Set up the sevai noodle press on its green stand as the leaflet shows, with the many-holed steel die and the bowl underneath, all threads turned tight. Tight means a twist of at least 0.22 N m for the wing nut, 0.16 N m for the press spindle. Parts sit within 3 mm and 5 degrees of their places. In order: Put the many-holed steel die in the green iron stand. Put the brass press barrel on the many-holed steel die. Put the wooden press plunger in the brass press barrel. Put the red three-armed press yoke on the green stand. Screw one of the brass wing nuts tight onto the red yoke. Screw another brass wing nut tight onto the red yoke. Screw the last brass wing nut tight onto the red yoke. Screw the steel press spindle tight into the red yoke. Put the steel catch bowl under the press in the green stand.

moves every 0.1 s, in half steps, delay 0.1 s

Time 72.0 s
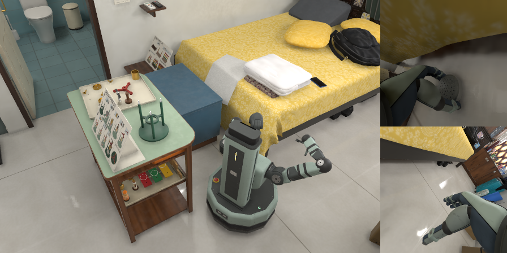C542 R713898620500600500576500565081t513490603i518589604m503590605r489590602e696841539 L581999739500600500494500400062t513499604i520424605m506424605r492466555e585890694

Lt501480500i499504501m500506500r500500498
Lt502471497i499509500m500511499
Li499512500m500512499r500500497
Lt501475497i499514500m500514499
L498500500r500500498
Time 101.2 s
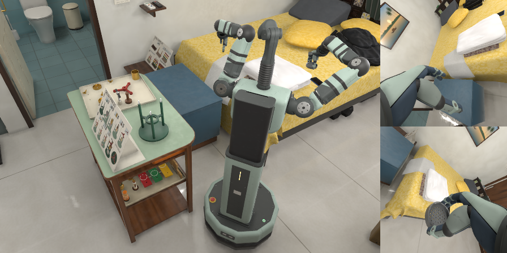C542 R677730642500600500497500600058t513504605i520574605m505575605r491537547e693679550 L546722683500600500484500401072t512503605i520418606m505418605r492466555e567660601

B439471574
Rt502522498i498487499m501489499 B442472570
B446475564
B453478556
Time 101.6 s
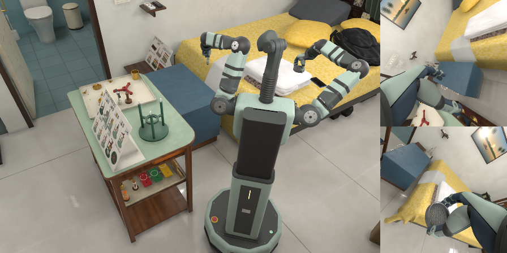C542 R656729631500600500476500597058t513504605i520573605m505575605r491537547e691679546 L519721645500600500505500400072t512503605i520418606m505418605r492466555e557660568

B461483546
B471488535
B481492522
B492497510
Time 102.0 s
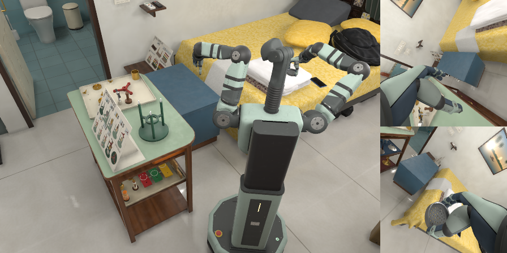C542 R645730623500600500465500594058t514503605i520573605m506574605r491537547e689679542 L507721619500600500517501401072t512503605i520418606m505418605r492466555e554660546

B499503506
B502510512
B501516523
B501523534
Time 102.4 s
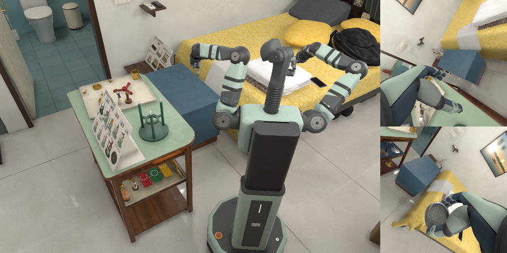C542 R640730625499600499462500592058t514503605i520573605m506574605r491537547e687679544 L502721617499600500520500402072t512503605i520418606m505418605r492466555e552660543

B501529543
B501535551
B500541558
B500546566
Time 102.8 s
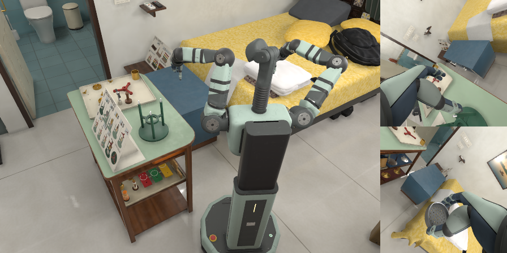C542 R609730631500600500450500587058t514503605i520573605m506574605r491537547e670679555 L474721605499600500533500405072t512503605i520418606m505418605r492466555e535660539

B500550572
B500553577
B500555580
B500557584
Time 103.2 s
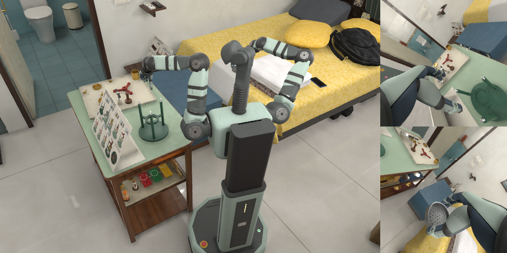C542 R560730634500600500433500574058t514503605i520573605m506574605r491537547e636679571 L433722580500600500552500414072t512503605i520418606m505418605r492466555e508660529

B500558585
B499559585
B499558584
B500557583
